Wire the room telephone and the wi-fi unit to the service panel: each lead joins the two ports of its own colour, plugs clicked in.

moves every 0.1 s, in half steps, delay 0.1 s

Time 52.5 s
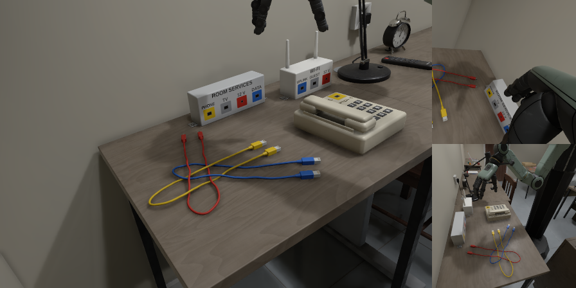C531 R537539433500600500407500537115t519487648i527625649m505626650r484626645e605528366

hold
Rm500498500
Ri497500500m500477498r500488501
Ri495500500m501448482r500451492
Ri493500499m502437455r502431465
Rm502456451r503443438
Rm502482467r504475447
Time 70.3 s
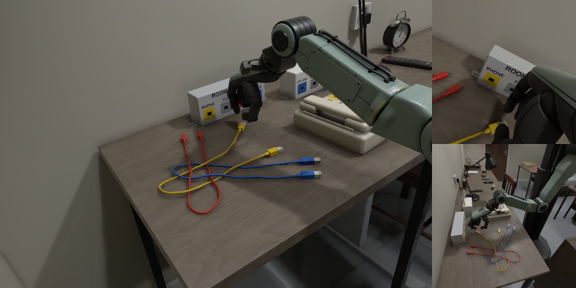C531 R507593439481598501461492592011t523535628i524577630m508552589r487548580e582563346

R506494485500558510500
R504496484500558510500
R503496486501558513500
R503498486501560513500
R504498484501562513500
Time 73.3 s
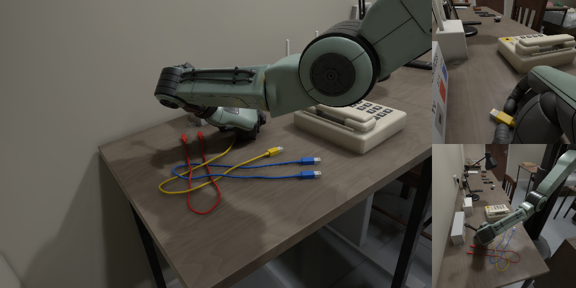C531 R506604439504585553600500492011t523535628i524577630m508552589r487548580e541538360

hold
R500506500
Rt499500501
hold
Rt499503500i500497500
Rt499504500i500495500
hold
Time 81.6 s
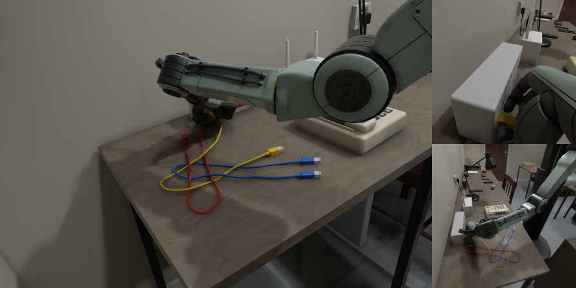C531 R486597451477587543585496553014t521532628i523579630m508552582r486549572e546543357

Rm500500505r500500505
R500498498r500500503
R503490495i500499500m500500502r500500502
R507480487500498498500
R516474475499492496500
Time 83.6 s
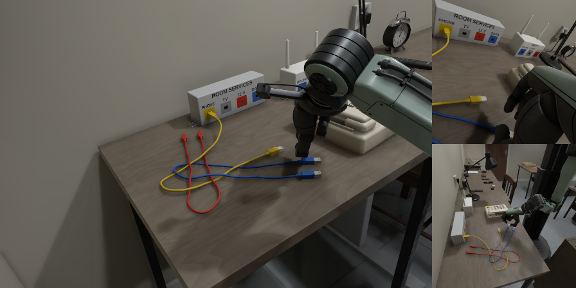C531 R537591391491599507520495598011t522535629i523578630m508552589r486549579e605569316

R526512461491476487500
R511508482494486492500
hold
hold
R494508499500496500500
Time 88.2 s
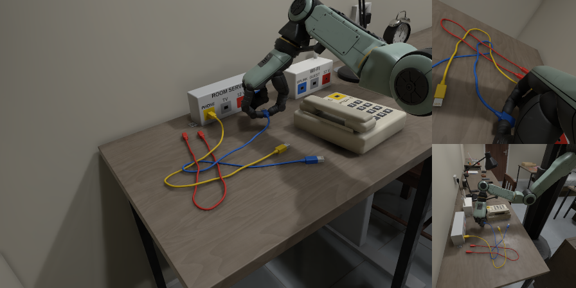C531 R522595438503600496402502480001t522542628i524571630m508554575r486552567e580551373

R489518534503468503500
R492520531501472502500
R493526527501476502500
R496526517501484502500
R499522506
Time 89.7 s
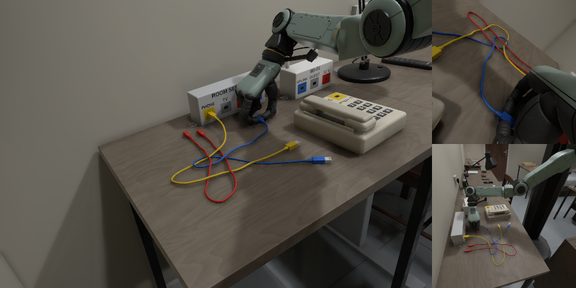C531 R519604448501600498413500451003t522541628i524572629m508554575r486552567e574534390

Rt500496500i500504500
Rt500495501i499506501
Rt500495501
Rt500496501i499504501
Rt500497500
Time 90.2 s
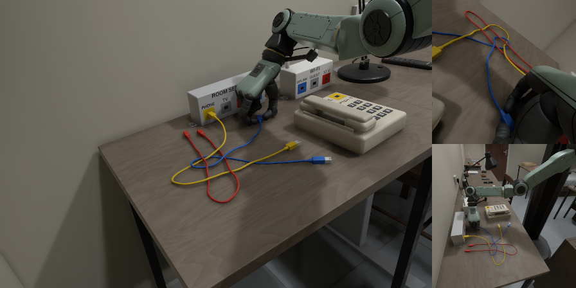C531 R519604448501600498413500451010t522536628i524577629m508554575r486552567e574534390

hold
R500498500t500499501i499502502m499498514r500497512
R500488500t501502500i500499501
R500476498500504500500t501506499i501496499m500499507r500499506
R500466492499516498500t501509497i502492497m501500496r500500497
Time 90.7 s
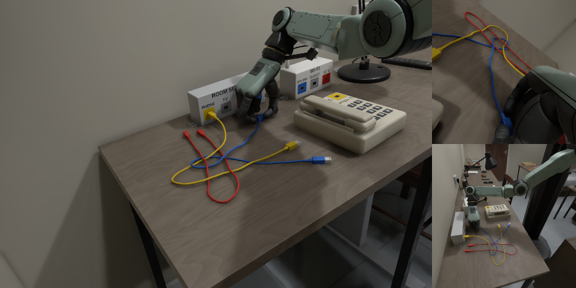C531 R519602448501600498413500451010t522535628i523578630m508552588r486548578e574534390

R504464483495530497500t500498501i500501501m500500502r500500502
R509470473493538496500i499504502
R514478468494542499500t499495502
R519482466494542499500m500501501
R525484459492546498500
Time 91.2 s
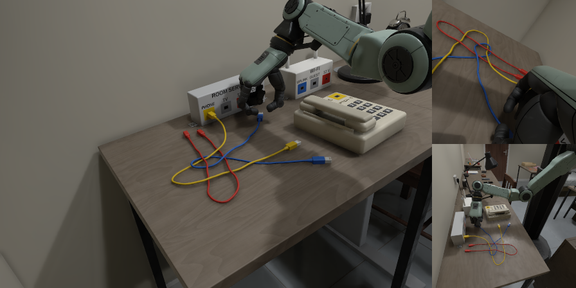C531 R521594442502600494402501480010t522535629i524578631m508552590r486549580e579546379

R528486453492548500500
R533490449492552500500
R537494443491556502500
R540498438493558502500
R539502435493560502500
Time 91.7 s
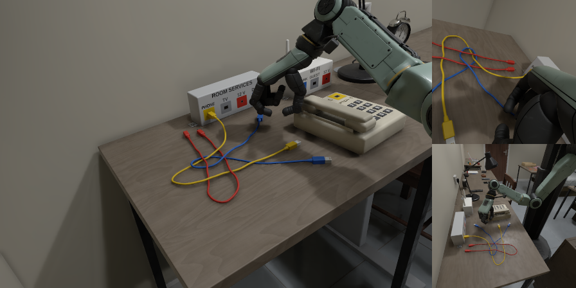C531 R530591428496599487404500529011t522535629i523578631m508553590r486549580e588560358

R534508438493562502500
R527512449495556503500
R518512461497546503500
R510510476498532501500
R503508488498518500500
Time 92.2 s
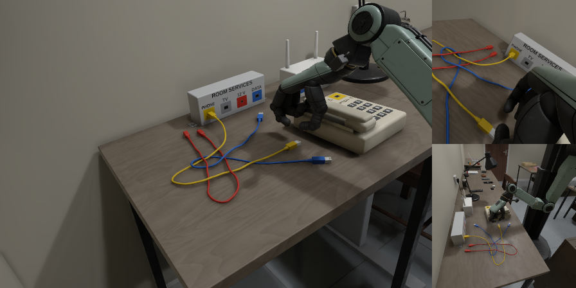C531 R537593415486598487430499572011t522535629i523578631m508553590r486549580e597569330

hold
hold
R500500500500500500500
hold
R499504496
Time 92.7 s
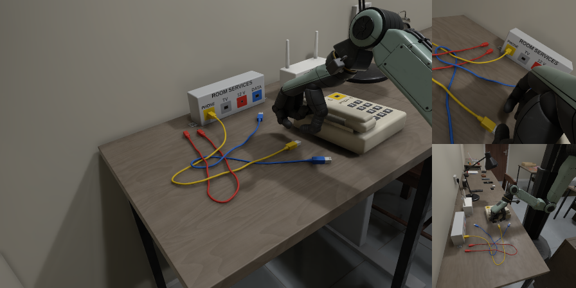C531 R537594414486598488434500575011t522535629i523578631m508553590r486549580e598569327

R492516492500502500500
R486530488
R485540486500502500500
R488542489500502500500
R495534495
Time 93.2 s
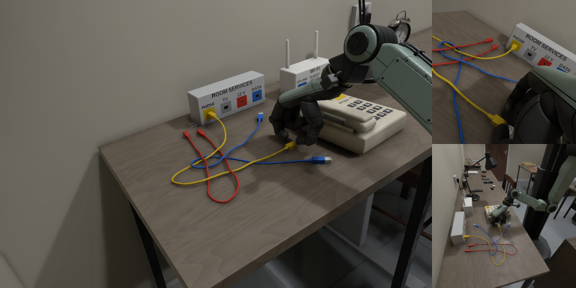C531 R534601411486598487435500576011t522535629i523578631m508553590r486549580e599569324

R499522498
hold
hold
Rt500501500i500499500
Rt500504500i500496500
Ri500495500
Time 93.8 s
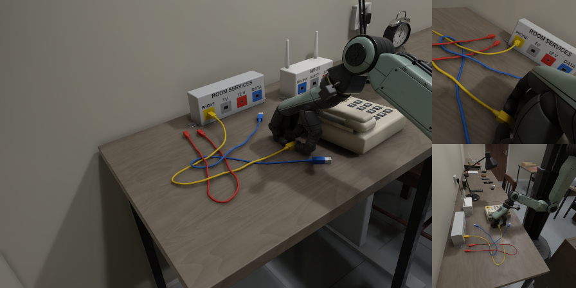C531 R534604411485598488436500577010t522536628i524577630m508553590r486549580e600569322

hold
Ri501496501
Rt500501501i501496501
Rt500501501i500495501
Rt500499500i500499499r500500499
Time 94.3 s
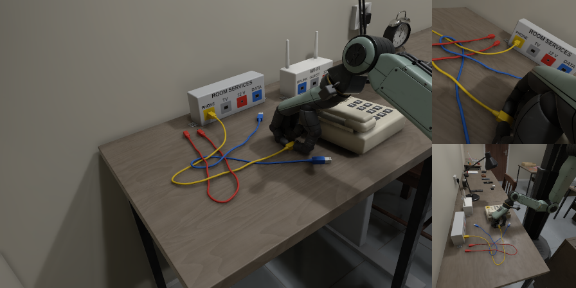C531 R534604411485598488436500577003t522539628i525571631m508553590r486549580e600569322

Rt500503498i500496497m500500497r500500497
Rt501506497i501494496m500500496r500500496
Rm500500496r500500496
Rt501507498i501493498m500500496r500500497
Rm500500496r500500497
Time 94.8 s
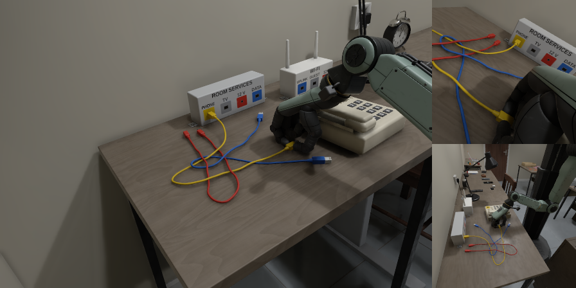C531 R534604411485598488436500577002t522540627i524570629m508553585r486549575e600569322

Rt501507498i501493497m500500496r500501497
Rt501508498i502492497m500500496r500501497
Rt501509497m500500496r500501497
R500494498t501511496i502490495m500500497r500501497
R500480498i501489495m500501497r500501497
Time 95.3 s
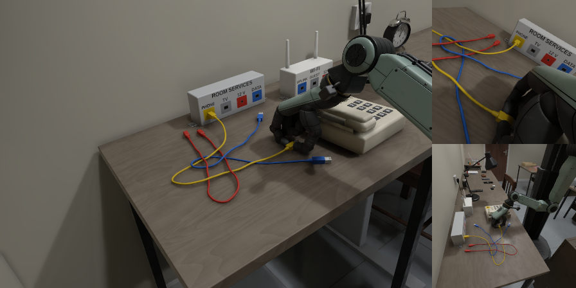C531 R534604411485598488436500577001t522541628i525570630m508553579r486550570e600569322

R496466493500508502500t501508497i501491496
R492458484498518501500t501505498i501494497m500501498r500501498
R488462466498532500500i501494497
R481470452498544501500t501506498i501493497
R479478443496548501500t501508497i501492496
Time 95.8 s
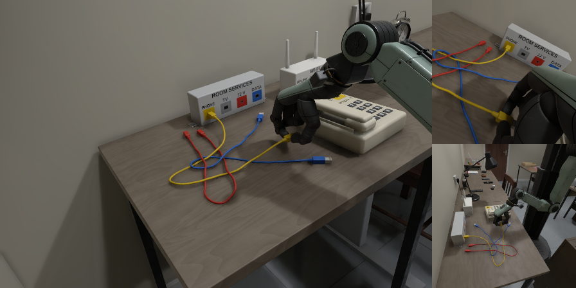C531 R531595406483598490451501587002t522540628i524570631m508554575r486552567e601570320

R478482439495548503500t502509496i502491495
R480488439497546503500t502511495i502489494
R482494440499544504500
R482498440499544506500
R483502438498544508500
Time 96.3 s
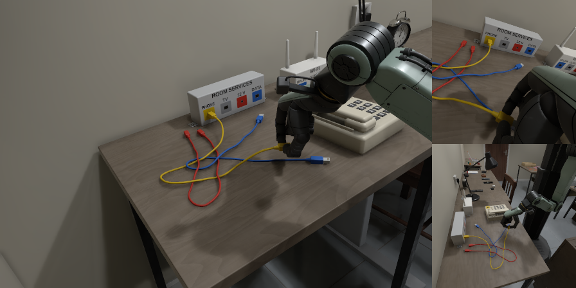C531 R526591389476597497493501600002t522540628i524569631m508554575r486552567e608569313

R483506438498544508500
R484512438500546508500
R486516441503546511500
R486520441505546512500
R489526444505546514500
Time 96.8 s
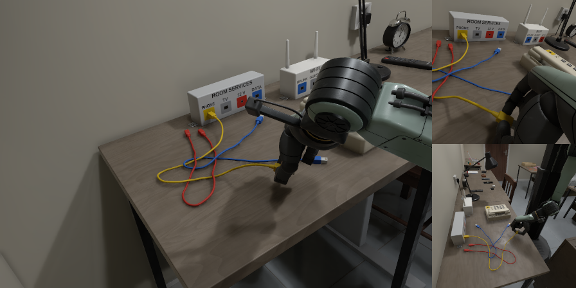C531 R521594373469594512536500593002t522541628i524569631m508554575r486552567e611569315

R490530448507546514500
R492532457507540512500
R494534467508532510500
R496532483503518505500
R499526496500506502500
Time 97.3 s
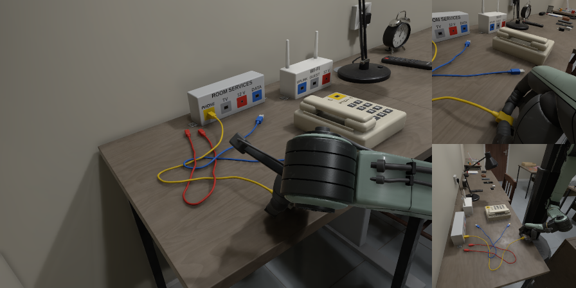C531 R519601362465588532567499575002t522541628i524569631m508554575r486552567e606569318

R500516500
Rt501507498i501493497
Rt501505499i501495498
R500504500t501506498i501493497
Ri501494497
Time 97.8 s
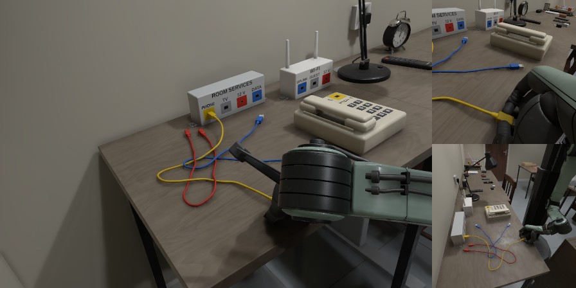C531 R519604362465588532568500574002t522540628i524569631m508554575r486552567e606569318

Rt501503499i501497499
Rt500499500i500501500
hold
Rt500499500
Rt500499500i500501500
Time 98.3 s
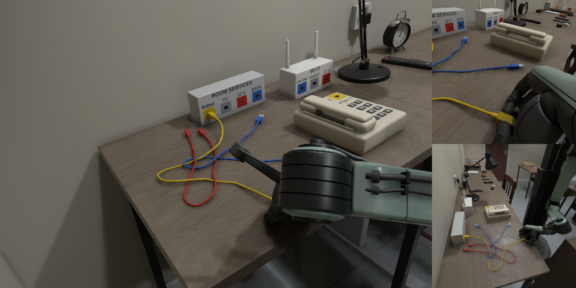C531 R519604362465588532567500574004t522539628i524570631m508554575r486552567e606569318

Rt500497500i500503500
R500502500t500493501i499508500m500499503r500499502
Rt499493501i498509500m500498508r500499506
Rt499494501i498508500m500498509r500499506
Rt499497501i499503500m500500511r500498510
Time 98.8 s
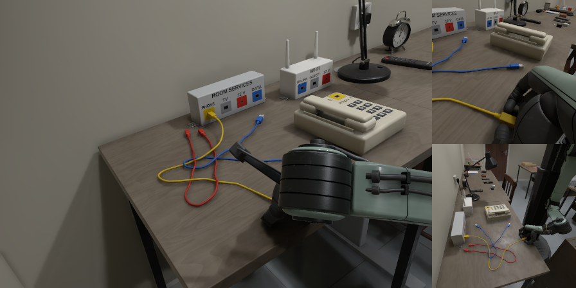C531 R519604362465588532567500574013t522533628i523578630m508552581r486550571e606569318

Rt500499501i500499500
Rt500504500i501495499m500501502r500499503
R500492500t501508498i502491497m500500496r500500497
R500478502t501511496i502489496
R498468524505508505500t501508497m500500496r500500496
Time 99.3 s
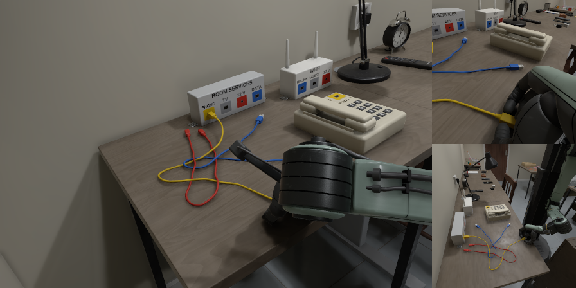C531 R519602362465588532567500574006t523538627i525573628m508553586r486549577e606569318

R499468553510520511500t499495502i498507503m500500503r500500504
R497474586512528511500t499493504i498509504m500500503
R495480610510534511500
R494486622508536508500m500500502
R493488626509538504500
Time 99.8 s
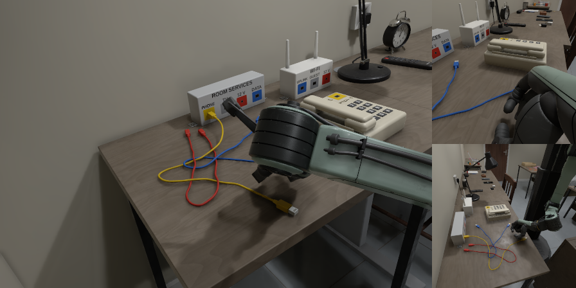C531 R518595384467582546582502557010t523536629i523577630m508552588r486549580e598569319

R495490627508540502500
R493490626506540501500
R493494620504542501500
R495496612502542500500
R496498600500540498500
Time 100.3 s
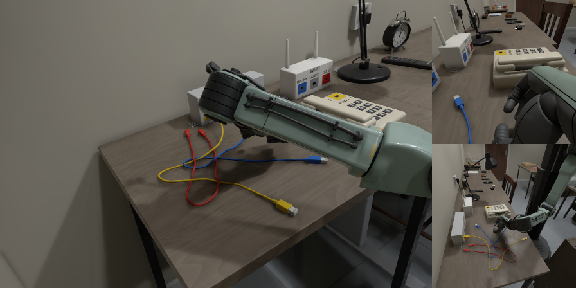C531 R518593418485580559597501522010t523536629i523577630m508552589r486549580e574565332

R496500581499536498500
R495502569498534500500
R497502555498528500500
R499500537496522499500
R500500516498514500500
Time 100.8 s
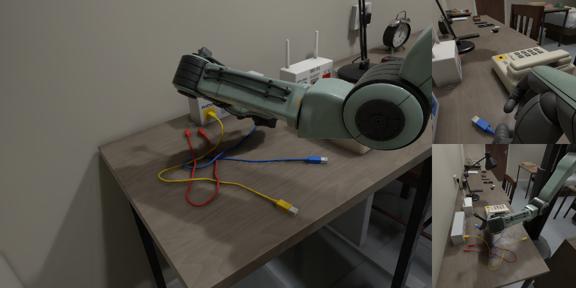C531 R518594438505580559600500491010t523536629i523577630m508552589r486549580e554551351

hold
R500500500
R500500500
hold
R501504504500502500500
R501508513500504500500
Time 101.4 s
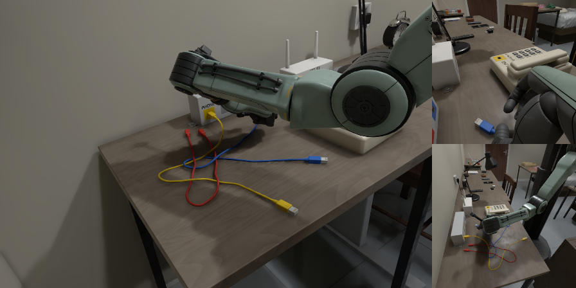C531 R518594439508581559599500487010t523536629i523577630m508552589r486549580e551548355

R502514523498508501500
R502522532498512501500
R503526536500514500500
R501528527500512500500
R500528516500508502500
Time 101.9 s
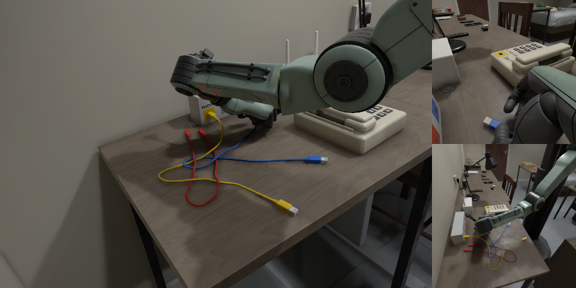C531 R519599446513581557598500478010t523536629i523577630m508552589r486549580e546540363

R500524506
R501518502
R500512500
R500512500500500500500
hold
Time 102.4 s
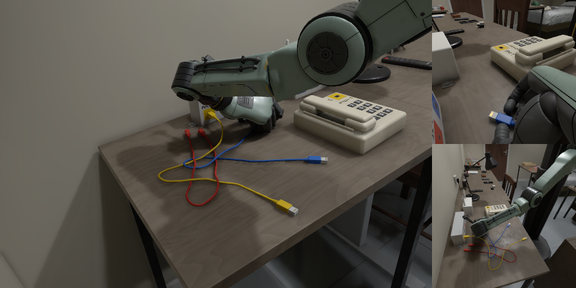C531 R519603448515581556597500474010t523536629i523577630m508552589r486548580e542533368

hold
R500508500488500505500r501500500
R500508500477500509500
R501504502484500506500
R502504500493500502500
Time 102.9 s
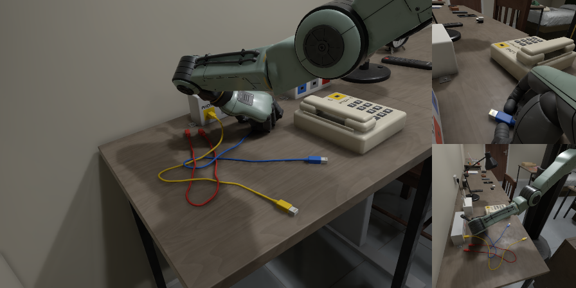C531 R519604448513587548597500474009t523536628i523577630m508552589r487549580e542531370

Rt499499501
hold
Rt499500501i500499501
Rt499504501i500496501
hold
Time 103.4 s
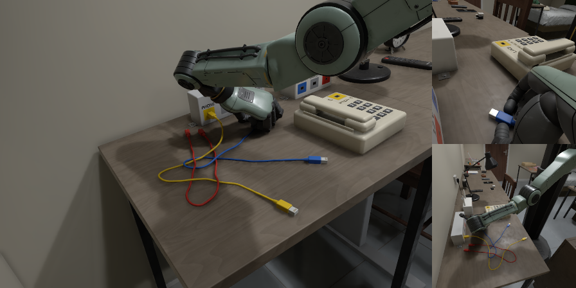C531 R519604448512589545597500474009t523536628i523577630m508552589r487549580e542531371

Ri501495500
Ri501495500
Rt499502500i500495500
Rt499498499i500499499
Rt500502498i501497497m500500498r499500498
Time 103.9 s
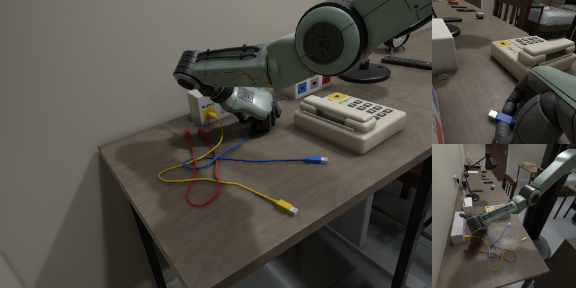C531 R519604448512588545597501474003t523539629i524571631m508552589r487549580e542531371

Rt500505497i501494496m500500496r500500496
Rt500507497i501494497
Rt500507498i501493498m500500496r500500496
Rm500500496r500500497
Rt500507498i501493497m500500496r500500497
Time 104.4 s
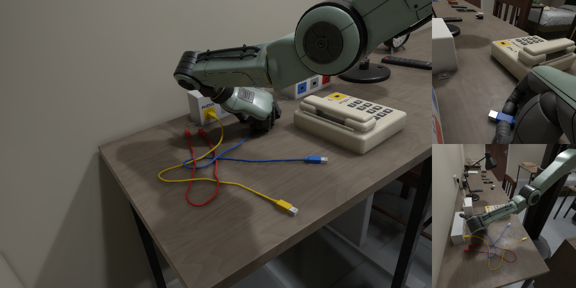C531 R519604448512589545597500474002t523540627i524569630m508552584r487549575e542531371

Ri501493497m500500496r500501497
hold
R500502498t501510497i502491496m500500496r500501497
R500492498t502515493i503486492m500501497r500501497
R502482500500496500500t502516493i503485492
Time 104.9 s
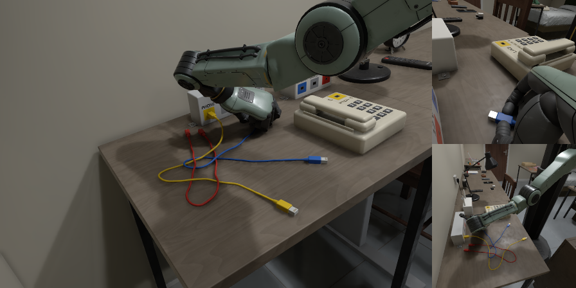C531 R519604448512589545597500474001t523540628i525569630m508553578r487550570e542531371

R504472509500486498500t502513495i502487493m500501498r500501498
R509470515499474498500t501508497i500491496m500501498
R515476522499464498500t501508497i499490495r499501499
R524482529500458498500t502511496i501488494
R528488536501452496500t502513494i502487492m500500501
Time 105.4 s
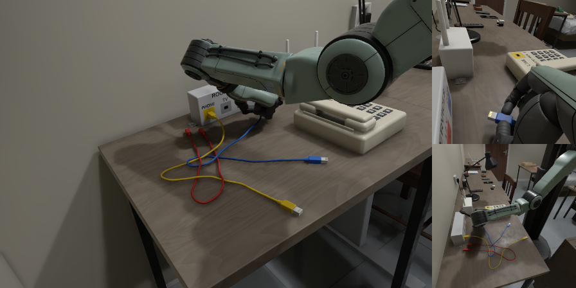C531 R521597452503589545600499496002t522540628i525569631m508554575r486551567e549541366

R532494543501446496500t502514493i502485491
R530500545500444498500t502516492i502484490
R522506543500450498500t503517492i504483490
R512508534500460498500
R502508523500472498500
